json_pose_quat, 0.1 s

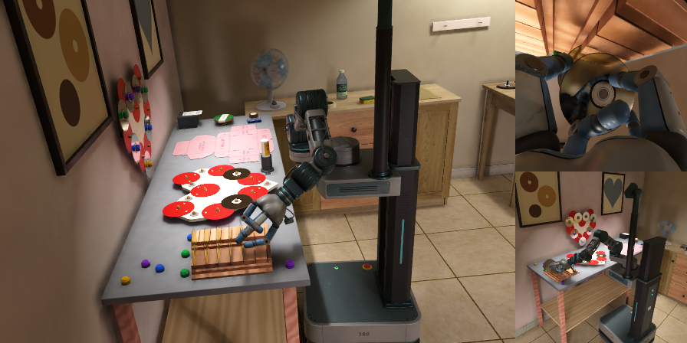R 419 564 88, 77 35 -54, -8 88 46, 114, tips 0 -64 158, 29 0 158, 0 69 159, 23 0 99. Base. Camera 240 1659 793, 9 -91 -41, -99 -6 -9
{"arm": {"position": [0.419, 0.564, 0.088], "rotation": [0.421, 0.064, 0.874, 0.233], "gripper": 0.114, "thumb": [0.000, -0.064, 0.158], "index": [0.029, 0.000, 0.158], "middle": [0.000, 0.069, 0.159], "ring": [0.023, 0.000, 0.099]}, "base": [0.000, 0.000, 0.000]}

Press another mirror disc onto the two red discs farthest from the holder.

{"arm": {"position": [0.411, 0.546, 0.117], "rotation": [0.400, 0.109, 0.874, 0.254], "gripper": 0.099, "thumb": [0.000, -0.059, 0.157], "index": [0.028, 0.000, 0.158], "middle": [0.000, 0.062, 0.159]}}
